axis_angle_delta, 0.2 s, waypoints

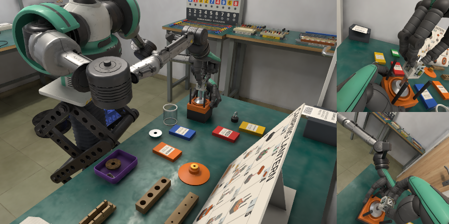R 445 82 162, -1 3 -100, 27 96 3, 20, tips 15 30 124, 23 65 125, 7 65 125, -10 43 56, -22 42 51. L 444 98 60, -17 -82 -55, -98 20 0, 70, tips 15 -5 125, 24 -91 126, 6 -91 125, -10 -43 56, -22 -42 51. Base. Camera 616 -802 561, -28 81 -52, 95 32 -1

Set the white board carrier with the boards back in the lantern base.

right position: 0.0 0.0 -3.4; gripper: 0.5; thumb: 0.1 0.9 -0.2; index: -0.1 -0.6 -0.2; middle: 0.0 -0.4 -0.2; ring: 0.0 0.0 0.0; little: 0.0 0.0 0.0
left position: 0.0 0.0 0.0; rotation: -0.23 0.15 -0.96 0.4; gripper: 5.7; thumb: 0.0 -2.4 -0.2; index: -0.1 1.2 0.1; middle: 0.0 1.2 -0.2; ring: 0.0 0.1 0.0; little: 0.1 0.1 0.1
base: -0.1 0.0 0.0
